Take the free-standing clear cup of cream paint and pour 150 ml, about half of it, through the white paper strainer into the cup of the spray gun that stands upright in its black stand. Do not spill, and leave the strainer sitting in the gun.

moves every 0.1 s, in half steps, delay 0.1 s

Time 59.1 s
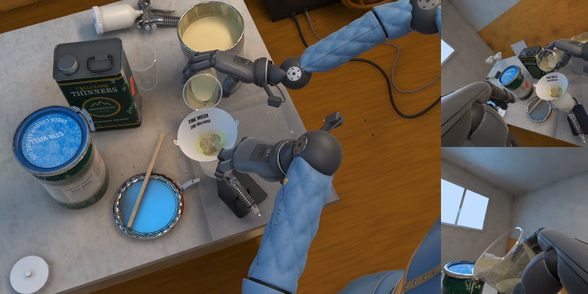C562 R468780432422559481440434545049t516511623i526577624m506576625r485579621e591742448 L501745362500600500589500455096t517513622i529394623m506393625r482393621e502713276

hold
hold
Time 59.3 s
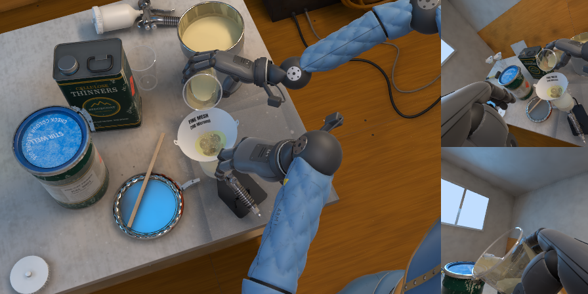C562 R468780432422559481440434545049t516511623i526577624m506576625r485579621e591742448 L501745362500600500589500455096t517513622i529394623m506393625r482393621e502713276

hold
hold
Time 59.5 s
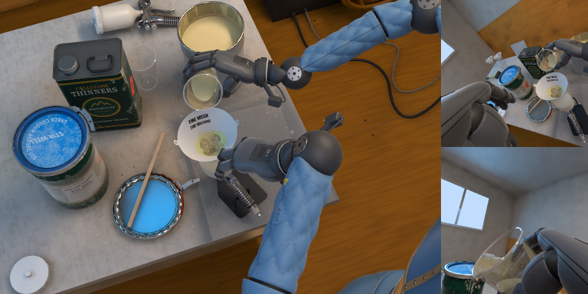C562 R468780432422559481440434545049t516511623i526577624m506576625r485579621e591742448 L501745362500600500589500455096t517513622i529394623m506393625r482393621e502713276

hold
hold
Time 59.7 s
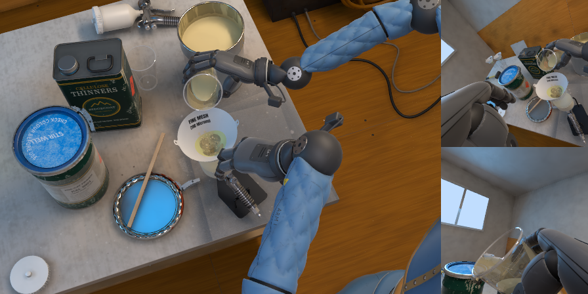C562 R468780432422559481440434545049t516511623i526577624m506576625r485579621e591742448 L501745362500600500589500455096t517513622i529394623m506393625r482393621e502713276

hold
hold
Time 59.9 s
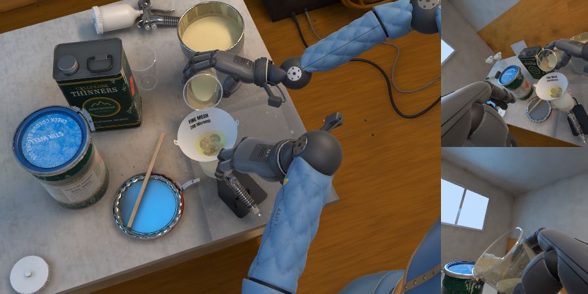C562 R468780432422559481440434545049t516511623i526577624m506576625r485579621e591742448 L501745362500600500589500455096t517513622i529394623m506393625r482393621e502713276

hold
hold
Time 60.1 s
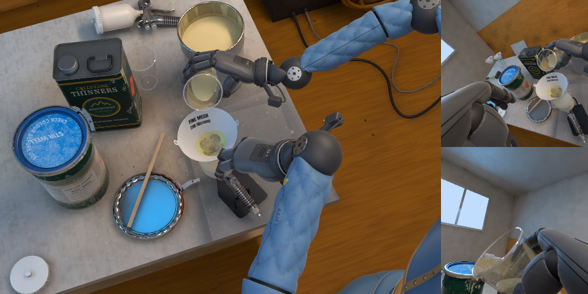C562 R468780432422559481440434545049t516511623i526577624m506576625r485579621e591742448 L501745362500600500589500455096t517513622i529394623m506393625r482393621e502713276

hold
hold
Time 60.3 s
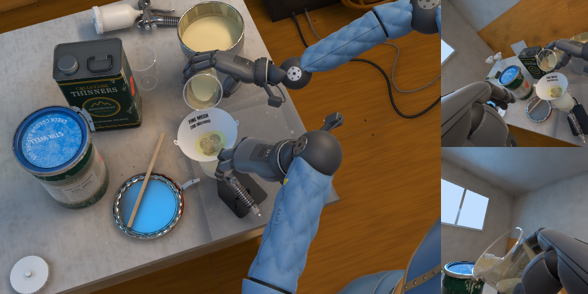C562 R468780432422559481440434545049t516511623i526577624m506576625r485579621e591742448 L501745362500600500589500455096t517513622i529394623m506393625r482393621e502713276

hold
hold
